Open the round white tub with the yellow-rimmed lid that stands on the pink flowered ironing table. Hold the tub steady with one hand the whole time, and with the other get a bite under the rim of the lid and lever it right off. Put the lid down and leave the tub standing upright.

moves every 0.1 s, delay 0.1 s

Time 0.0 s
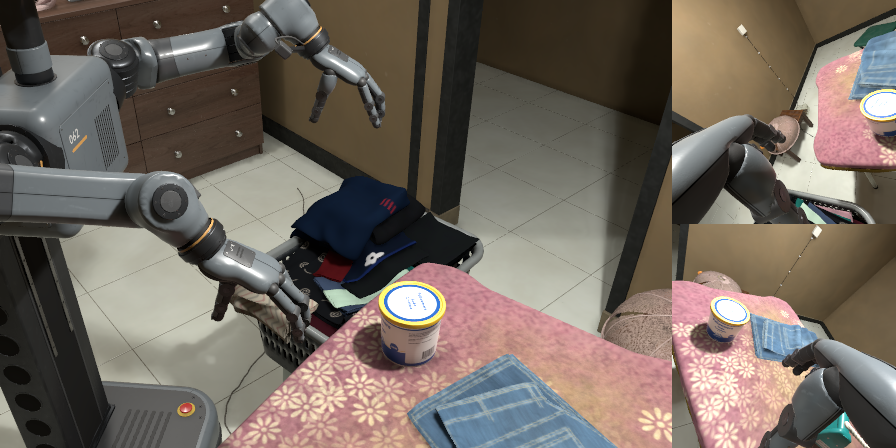C534 R473658419500600500600500491096t517487622i529606624m506607625r482607621e363591397 L503635531500600500400500508096t517513622i529394623m506393625r482393621e444627609

hold
Lt500501499i500498499
Lt500508497i501491496m500495498r500498499
Lt500516492i502484491m500490494r499492495
Lt500520488i502479485m500481487r498483489
Lt500517488i502483487m500481486r498481487
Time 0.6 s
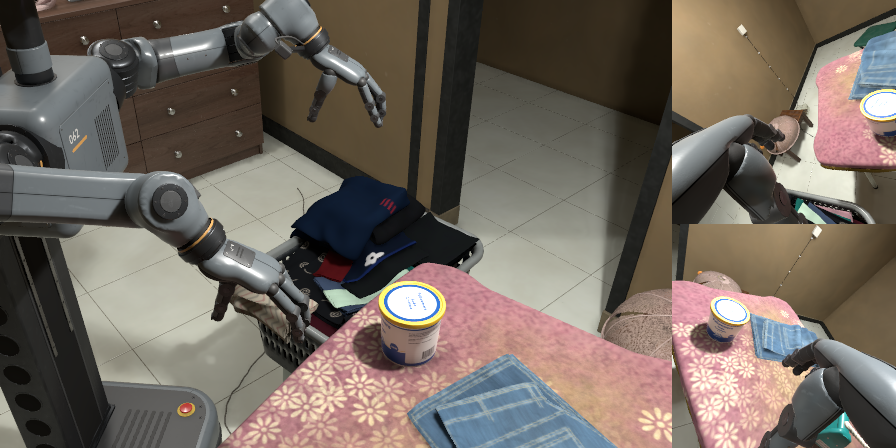C534 R473658419500600500600500491096t517487622i529606624m506607625r482607621e363591397 L503635531500600500400500508096t517523617i530385619m506387621r482389618e444627609

Lt500510491r499487490
Li501494494m500493494r499493494
Lm500497497r499495495
Li500501500m500501500r500499499
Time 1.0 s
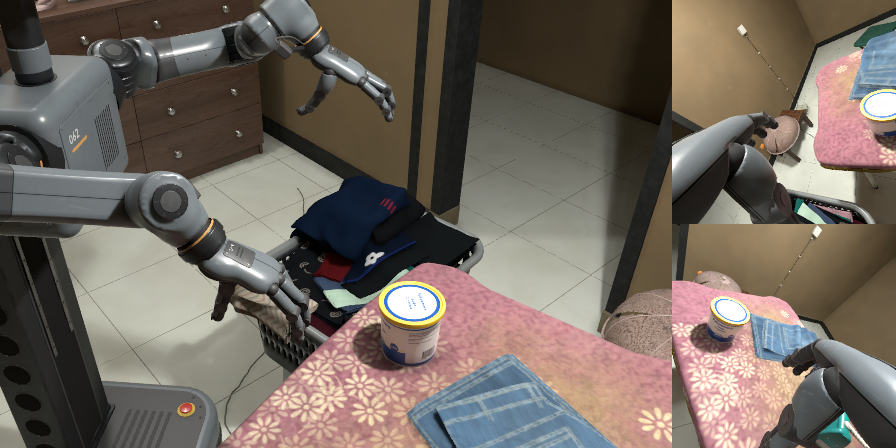C534 R473658419500600500600500491096t517487622i529606624m506607625r482607621e363591397 L503635531500600500400500508096t517536607i532371608m506370609r480373607e444627609

R502501502500500498500t500506502i499494501m500494500r501494500 L501504497497500500500m500501500r500502502
R506503506500499496500t500511502i499489501m500488500r501488500 L504511493491499499500t500492506i500507505m500503502
R509505511501498494500t500511501i499489501m500488500r501488500 L507519488487499499500t500498501i500503502m500502502r500502502
R512507515501497493500t500512500i499488500m500488500r501489500 L509524485485499499500t500494504i500504502m500502501r500501501
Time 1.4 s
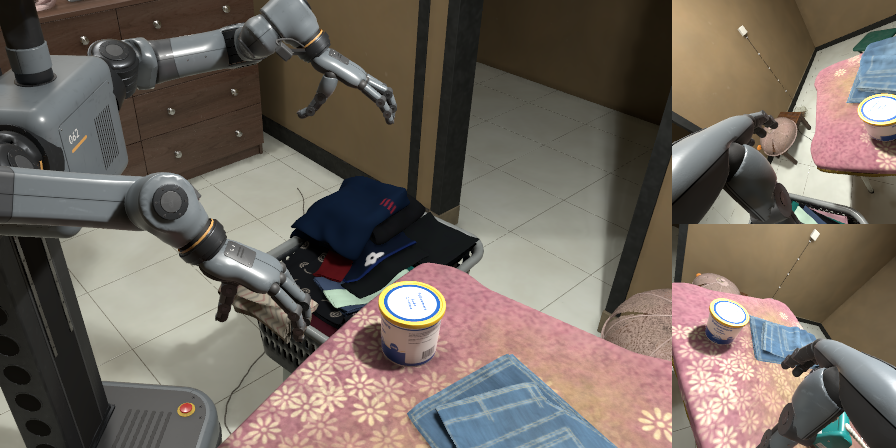C534 R474659420504600500600496492087t517495624i528597625m506599625r483598621e364592397 L504638529501600491400502507096t517534609i531374610m506371609r480373607e443631610

R514508516501497492500t500510500i499488500m500488500r501488500 L510528482484498498500t499482510i500511506m500507504
R514508516501497492500t500511500i499489500m500488500r501488500 L511529481484498498500t500497502i500500501m500501500
R514507516501497491500t500513500i499489500m500488500r501488500 L510528481484498499500t500490506i500505503m500503502
R514507516501498491500t500512500i499488500m500488500r501488500 L510528482484498499500t501510494i501494497m500498500
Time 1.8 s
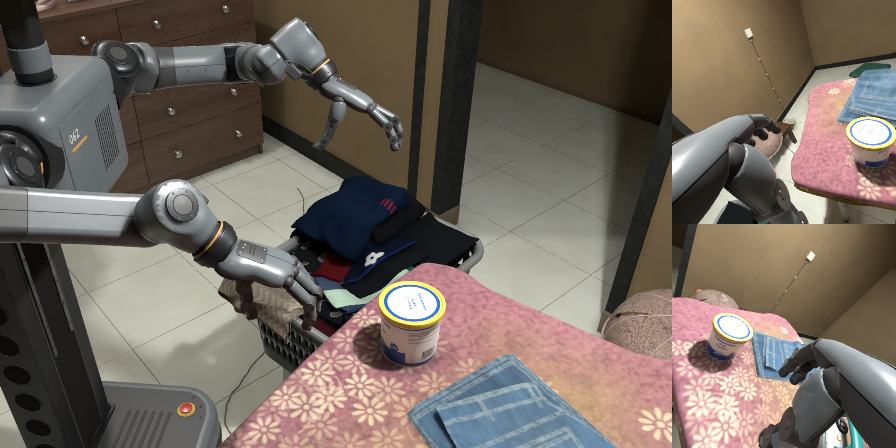C534 R481662427515599502599485496060t517508624i527584625m506585625r484584621e368599393 L509650520504595469400505505096t516524615i531379613m506375611r480374608e441643611

R514507516501497490500t500510500i499488500m500488500r501488500 L510529482484499498500
R514508515501497489500t500509500i499489500m500489500r501489500 L510529481484499498500m500498500
R513508515502497489500t500509500i499494500m500495500r500495500 L510529481483498498500
R513508516502496489500t500499500i500499500m500499500r500497500 L510529481483498498500i500499499
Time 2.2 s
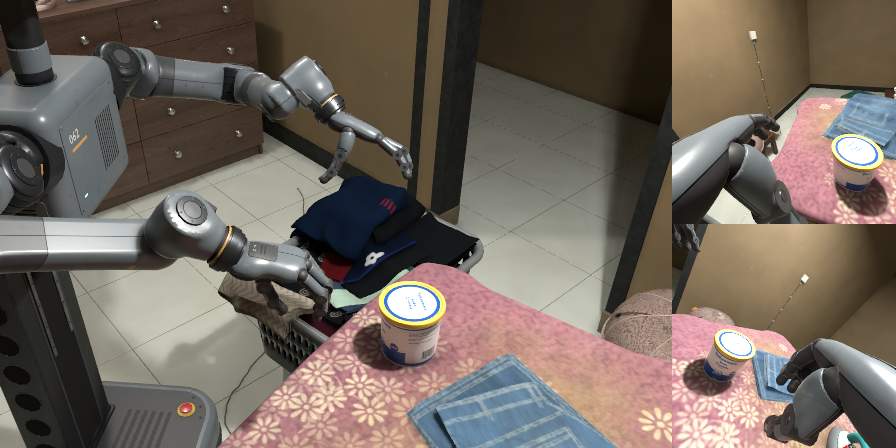C534 R488665434530595504595470500034t517520624i526570625m506571625r485570621e373608389 L514662511507584447400508501096t517532610i531375611m506374612r480374608e437656608

R513508516501496488500t501511498i499492498m500495499 L510529481484498498500e489529490
R513508516501496487500t500502500i500499500m500498500 L510529481484498499500
R514508515501496486500t500510498i500495499m500497499r500499500 L510529480484498499500
R514509515502495485500t501519494i499491497m500495498 L510529480484498498500
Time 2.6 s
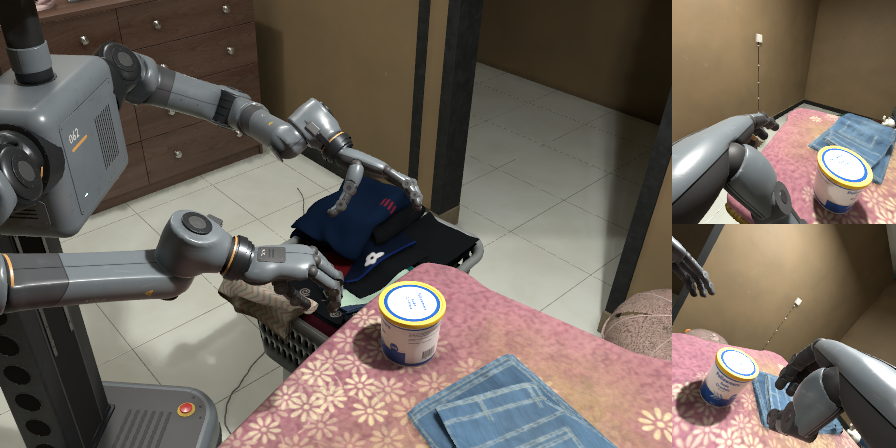C534 R493668440544589507590456504023t518527623i525565624m506567624r485569621e376617387 L518672503510571431401510497096t517533610i531375610m506373612r480374608e434666605

R514508514502495485500t499499500i500502500m500501500 L510529480484498498500
R513508514501495484500e504553504 L510529481483498498500
R513508515501495483500 L510529481483498498500
R514509515501495483500 L510530481484498499500
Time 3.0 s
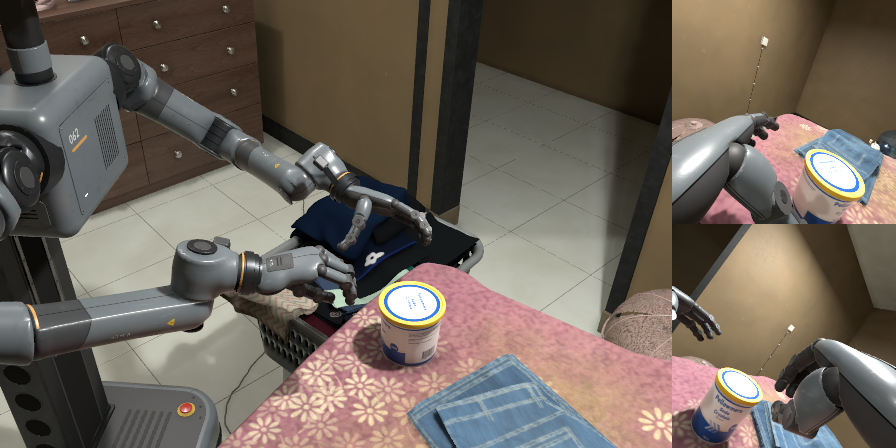C534 R500671447562577513577437509018t517531622i525565624m506567624r486568621e379639387 L523684494513552416401511492096t517533610i531375610m506373612r480374608e428680594

R512508513501495484500 L509526482485498499500
R509506510502496486500 L507520486487498498500
R507505507501496487500e487574551 L504516490488499499500
R505504506500497490500e488574568 L503511493490499499500
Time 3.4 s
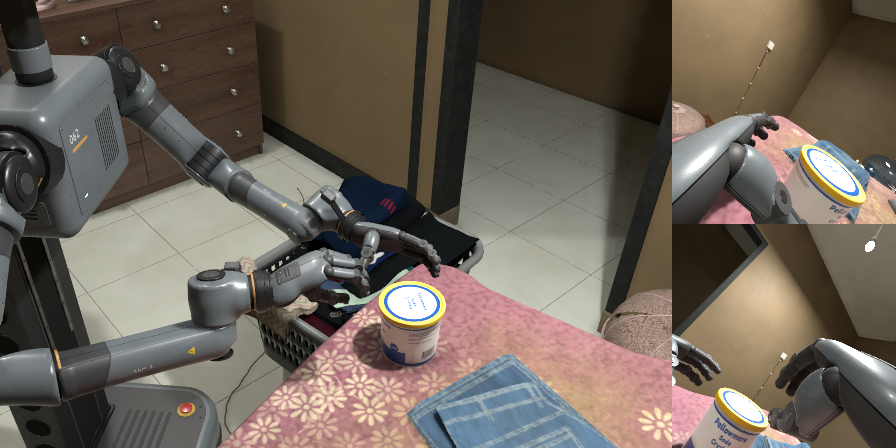C534 R506673454579558522557419512025t516526623i525567624m506568624r486568621e375677404 L527696486516530406402511487096t517533610i531375610m506373612r480374608e421689578

R503508502500499494500e491566581 L502508495493499499500
R502505501501499494500 L502506497494499500500
R502503502501498494500 L502505497494499500500
L501503498
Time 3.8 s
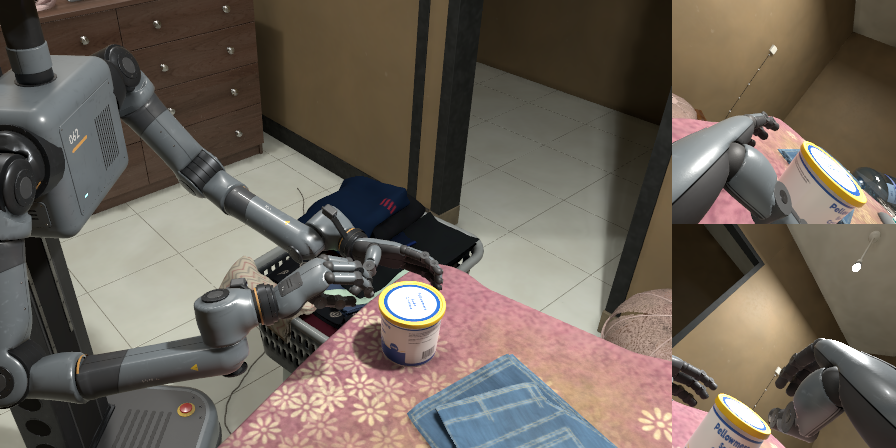C534 R508675455583550524548413513025t516526623i525567624m506568624r486568621e372696429 L528698484517520403402511485096t517533610i531375610m506373612r480374608e420691573

hold
hold
hold
hold
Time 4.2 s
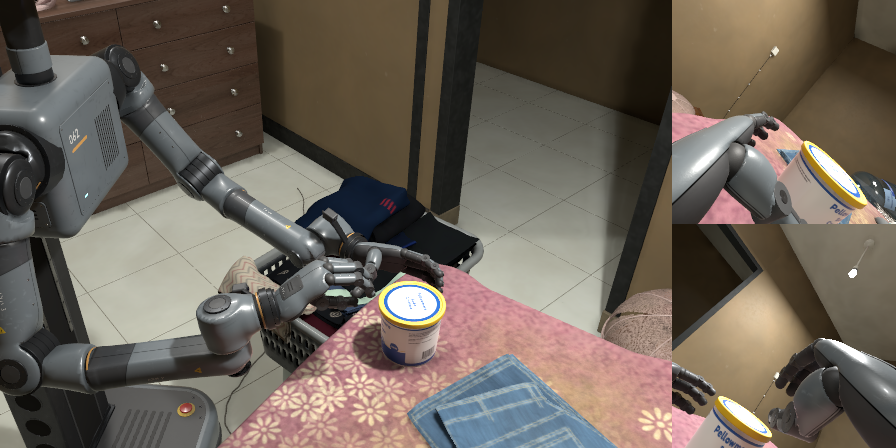C534 R508676455584547525546412513025t516526623i525567624m506568624r486568621e373698436 L528699483518517403402510484096t517533610i531375610m506373612r480374608e420691572

hold
R500499501
hold
hold
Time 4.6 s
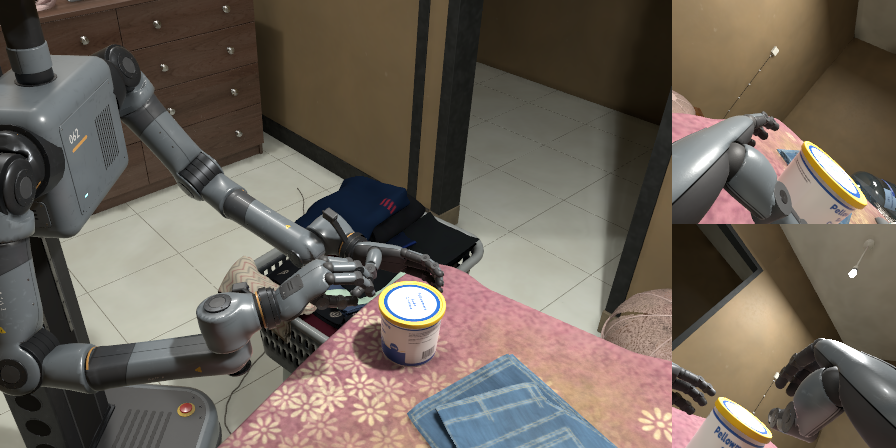C534 R508675456584547525546412513025t516526623i525567624m506568624r486568621e373698435 L528699483518517403402510484096t517533610i531375610m506373612r480374608e420691572

L500500499t500499500m500501500r500501501
L500501490t500495505i499505504m500505504r501505504
L501502480t500494506
L502503474m500505504r501506504
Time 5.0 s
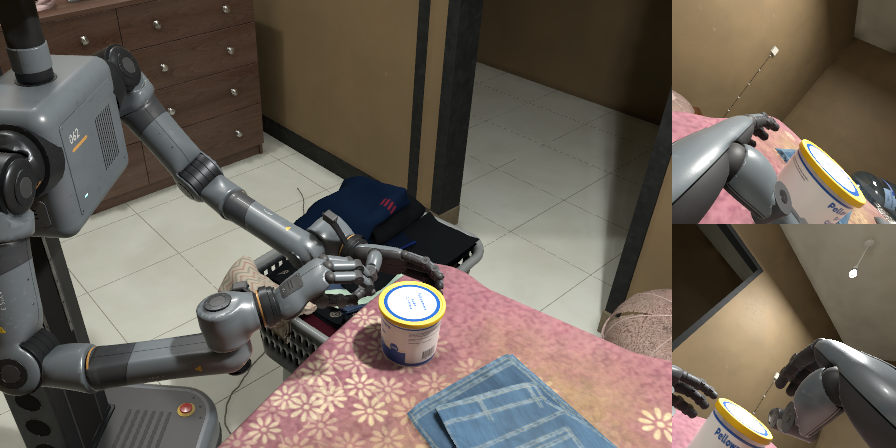C534 R508675456584547525546412513025t516526623i525567624m506568624r486568621e373698435 L528700479518517403402510484096t517529614i531378613m506377614r480377611e420691567

L502504472t500497502i499505503m500505503r501505504
L502504475t500498501i499504504m500505504r501505504
L503503479i500504503m500505503r501505503
L503503485t500498501i500504503m500504503r501506504
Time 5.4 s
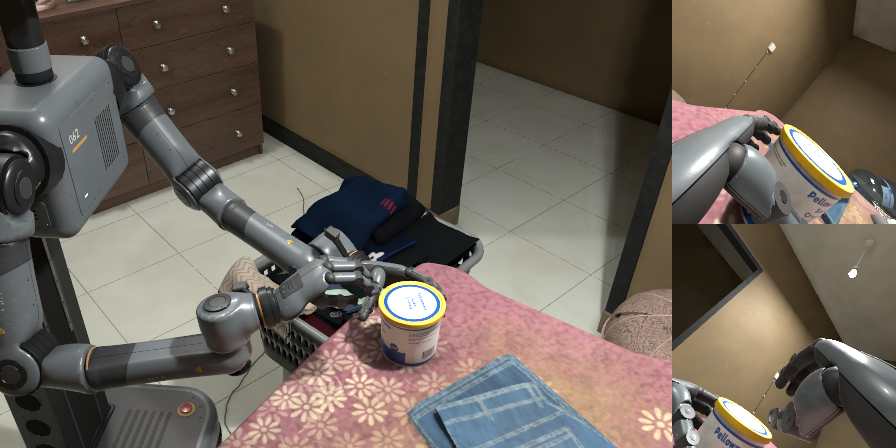C534 R508675455584547525546412513025t516526623i525567624m506568624r486568621e373698435 L530701469517517403402510484096t517526616i530382616m506382618r481382615e421689559

L502502490t500498500i499507504m500505503r501506503
L500501495t500497500m500504503r500505503
Lt500496501i500501500m500505503r501505503
Lt499495503m500505503r500504503
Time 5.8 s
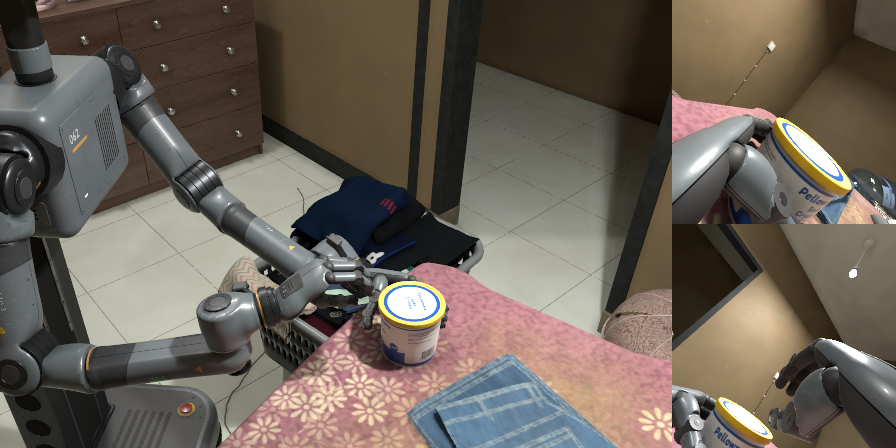C534 R508675456584547525546412513025t516526623i525567624m506568624r486568621e373698435 L530702466518517403402510484096t518522617i530386619m506387622r482389619e422687553

L499500499t499495503m500505503r500505502
R500500500 Lt500495503m500505502r501506501
Lt500494503i500499500m500501500r501506500
Lt500495502r500505500
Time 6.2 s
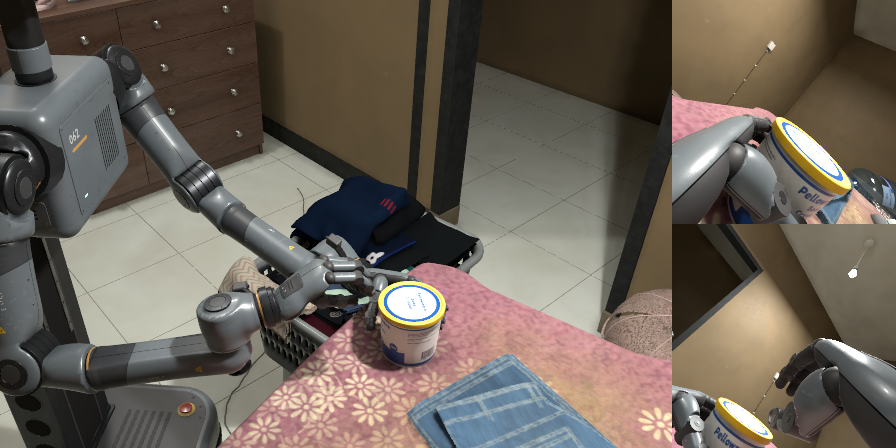C534 R508675456584547525546412513025t516526623i525567624m506568624r486568621e373698435 L530702465518517403402510484096t517517620i530385618m506391624r482395621e422687553

Lt500494502r500499500
Lt500495502r500499500
Lt500497501
hold
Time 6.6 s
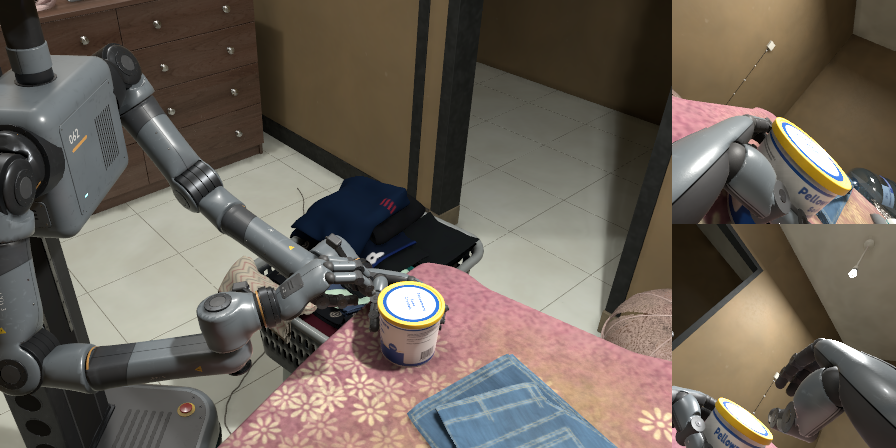C534 R508675456584547525546412513025t516526623i525567624m506568624r486568621e373698435 L530702465518517403402510484096t517511622i530384618m506391624r482396621e422687553

Lt500502499i500503501r500498500
Lt500485503i499511504m500506501
Lt500467503i499520506m500511501r500499500
Lt501453501i498525507m500515502r500505501
L500499501i499524506m500515502r500506502
Lt502455499i498528507m500519502r500507502
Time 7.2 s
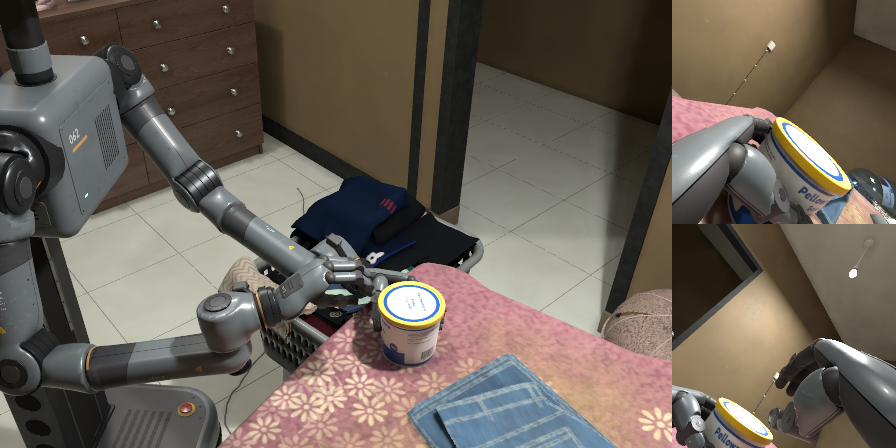C534 R508675456584547525546412513025t516526623i525567624m506568624r486568621e373698435 L530702466518517403402510484096t516503624i530389620m506393624r482396621e423687554

Lt503456499i498529507r500506501
Li498528506m500519501r500505501
Li498528506
R499504500
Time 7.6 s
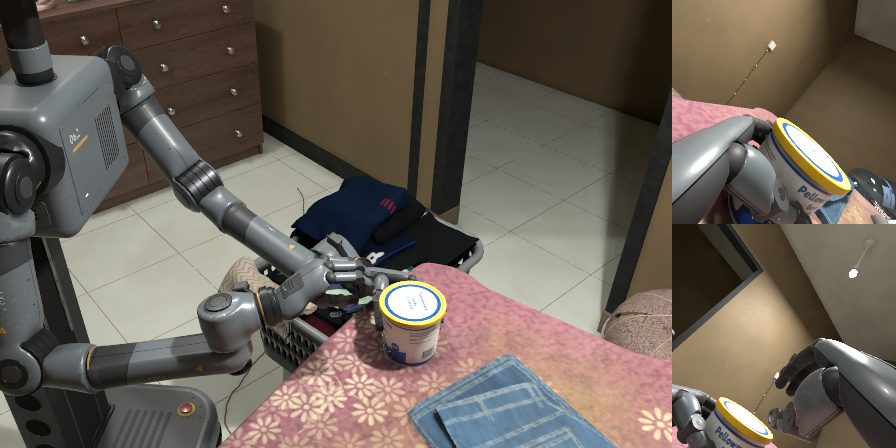C534 R508675456584547525546412513025t516526623i525567624m506568624r486568621e373698435 L531702466518517403402510484094t516503624i529390621m506394625r482398622e422687554

R500513502
R502521504
R506525506
R510522506500500499500e508504520 Lt504455499i498527506r500503500
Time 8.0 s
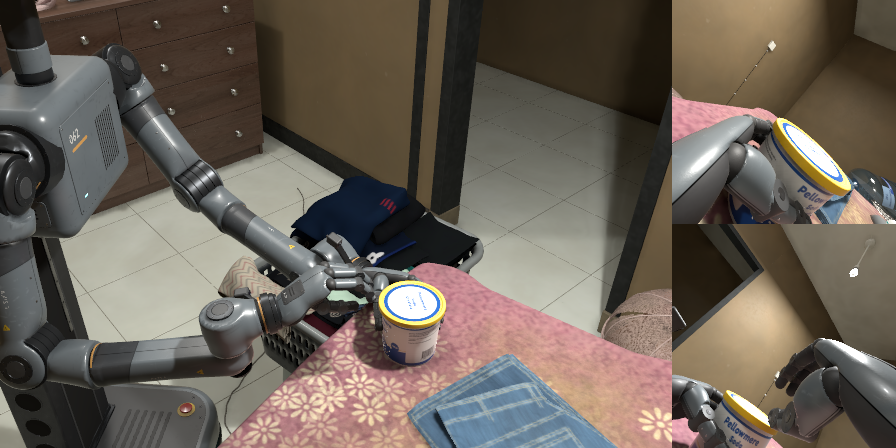C534 R509680457584547525546412513025t516526623i525567624m506568624r486568621e373700442 L530702466518517403402510484094t516503624i529390621m506394625r482398622e422687554

R514516506e511501509
R516511505e513499502
R516506505e514498498 Lt505455499i498527506r500505501
R515502504
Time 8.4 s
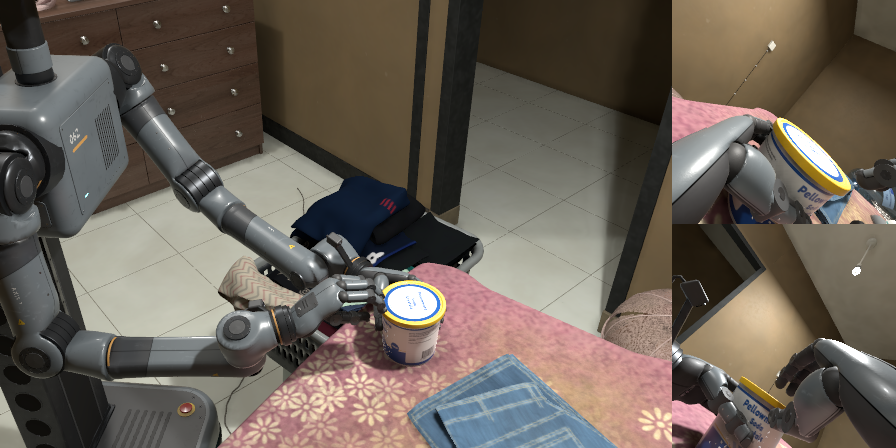C534 R515688460585547525545412513025t516526623i525567624m506568624r486568621e379701447 L530702466518517403402510484094t516503624i529390621m506394625r482398622e422687554

R512500504
R508500503
hold
hold
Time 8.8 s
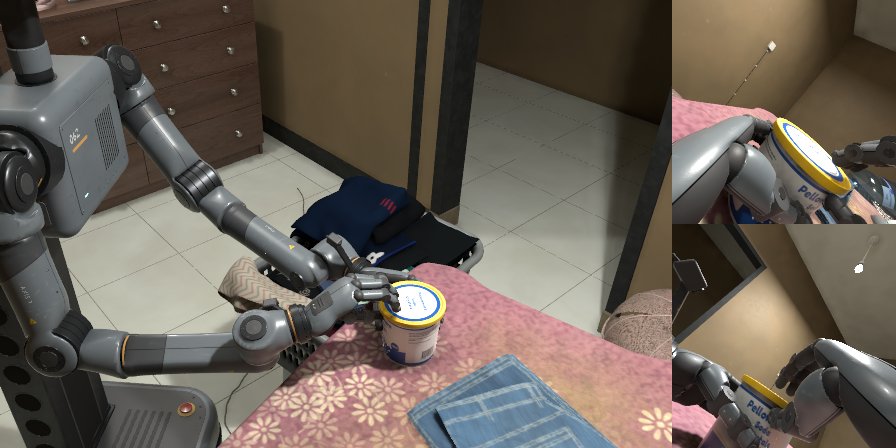C534 R520689461585547525545412513026t516526623i525567624m506568624r486568621e382700448 L530702466518517403402510484094t517503625i529390621m506395625r483399622e422687554

R500501500t501499500i500499500m500498500r500497500 L500501498
R499501499i500496500m500496500r500495500 L500502498
Rm500496500r500494500 L499503498i498526506r499504501
R500501499i500496500m500496500r500494500 L499504498i498526506r499504501
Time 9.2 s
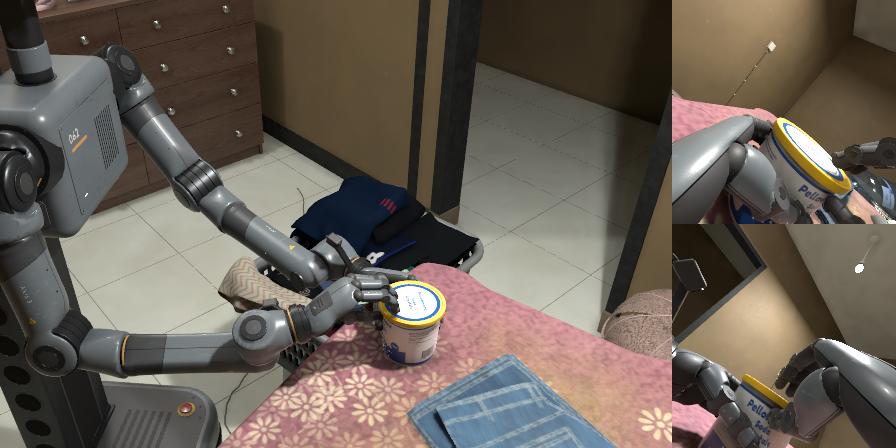C534 R519689461585547525545412513023t517525623i525565624m506565624r486564621e382700448 L530702466518517403402511484094t517503625i529390621m506395625r483399622e423687554

Ri500496500m500496500r501494500 L500505498i498526506r499504500
Ri500496500m500496500r501494500 Li498526506r499504500
R501498500500500501500i500496500m500495500r501494500 L501506499i499526506r499504500
R501496500i500496500m500495500r501494500 L501506499i499526506r499505501
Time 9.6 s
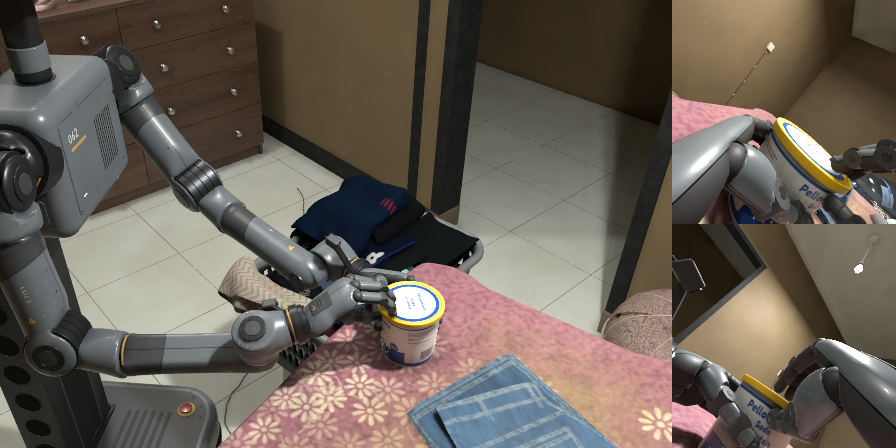C534 R519689461585547525545412513019t517525623i525561624m506561624r486558621e382701448 L530702466518517403402511484094t518503625i529390621m506395625r483399622e423687554

R501494500500500502500i500496500m500495500r500495500 Li499526506r499505501
R502493499499500502500t500501500i500496500m500495500 Lt502455499i499526506r499505501
R502490500499500502500i500496500m500495500 Li499526506r499504501
R502488500500500502500i500496500m500495500 L502506501t501455499i499526506r499504500
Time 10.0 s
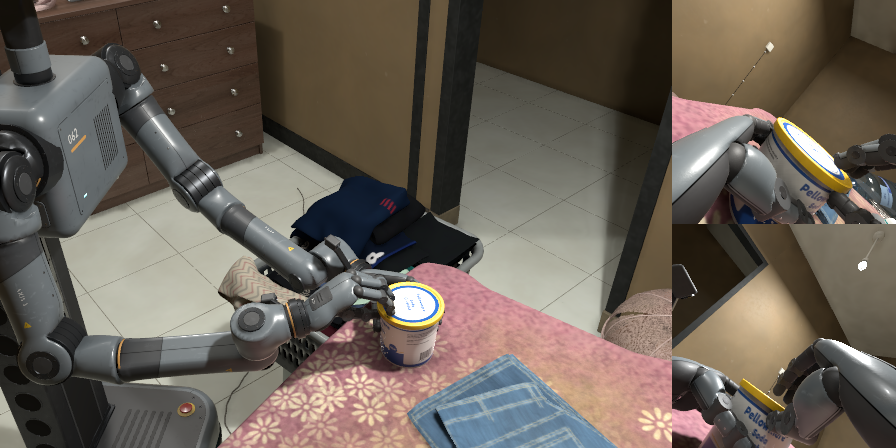C534 R519686461583550524548413514019t517520624i524556625m506554625r487552621e382699440 L530702465517516403402511484094t520504625i529390621m506395625r483400622e423687553

R503487501500500502500t500507500m500499500r500499500 Li499525506r499504500
R504487501499500502500t502520497i500496498m500499499r500498500 Lt498455499i499525506r499503500
R503494500499500502500t502522496i500494497m500498498r500497500 Lt500453498i498528506r500506501
Rt502518497i500496499m500497499r500497500
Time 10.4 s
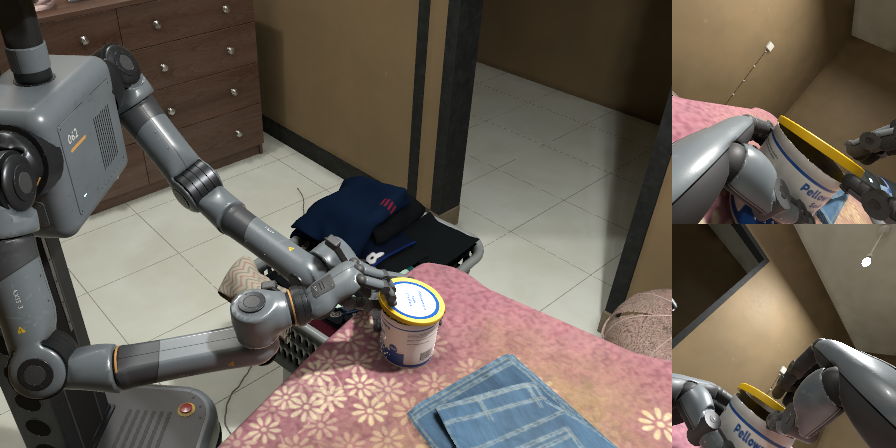C534 R520681461582553523550415515007t517529623i524552623m506552624r487551621e384694429 L530702465517517403402511484094t518504625i529391621m506396625r483400621e423687553

R502502501t500509498i500496499m500497499r500497499
Ri499494498m500496499r500496498
Rt500510497i499492497m500496498
R501501499t500511497
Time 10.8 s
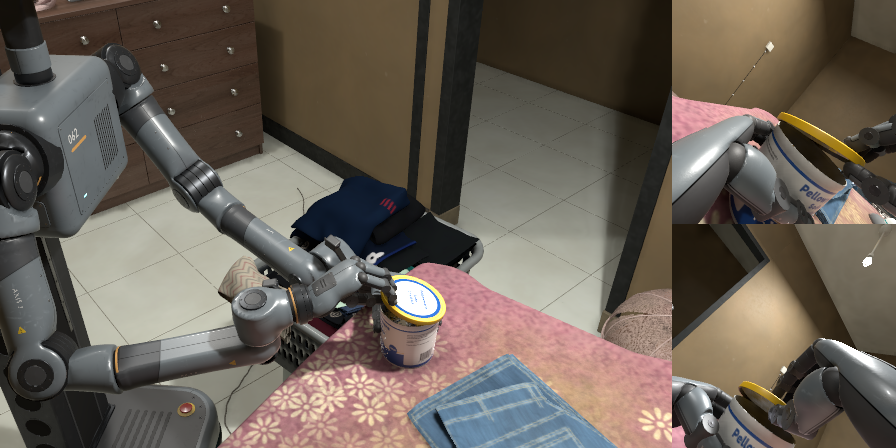C534 R520681461582552524550415515006t517529623i524552624m506551624r487549621e385694429 L530702465517517403402511484094t518504625i529391621m506396625r483400622e423687553

Rt501515496i499491497m500495498r500498499
hold
Rt501517495
hold
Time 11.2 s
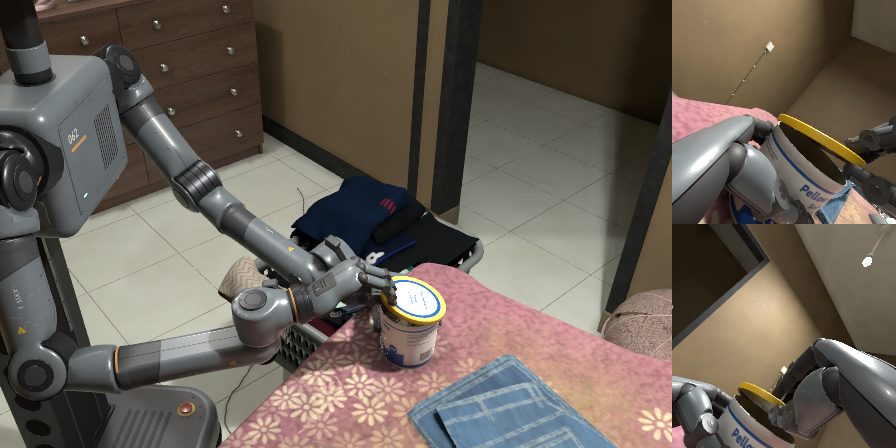C534 R520681461582552524550415515005t517528624i524551624m506550624r487549621e385694429 L530702465517517403402511484094t518504625i529391621m506396625r483400622e423687553

R502499500500500501500t502519495i499491496m500495498 L502506503t500458500i498525506m500515501r500505501
R505493501500500502500t502520494i499490495 L502504503t500465501i499521505m500513500r500504500
R508487502499500502500t502521494i499489495m500494497 L502502503t500471502i499518505m500511500r500503500
R511483503t502522493i499489495r500497499 L502500503t500474502i499516505m500510500r500502500
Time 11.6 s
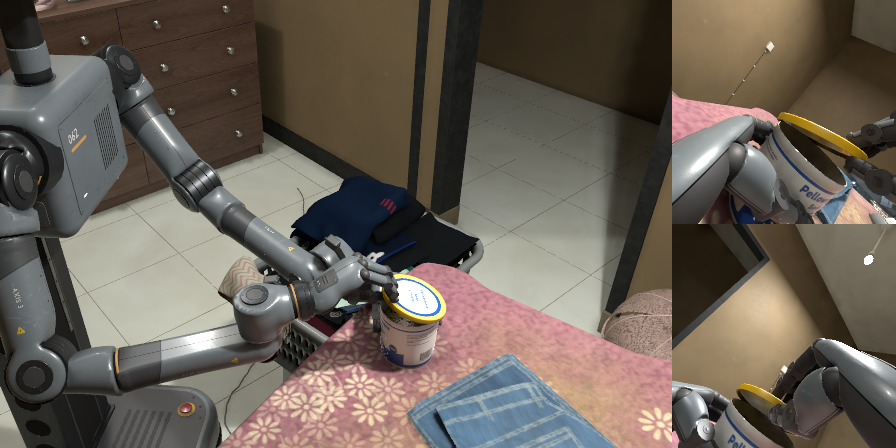C534 R521678461581554523552416515004t517530624i524550624m506550624r487549621e388690422 L530702465517517403402511484095t518505624i529391621m506396625r483400621e423687553

R513481504i499488495m500494497 L501499503t500476503i499515505m500509501r500503500
R515480505 L501499502t500478503i499514505
R515480506t501518494i499487494 Lt500478503
R514479506t501516495i499488494r500497499 Lt500478503i499514504m500508500
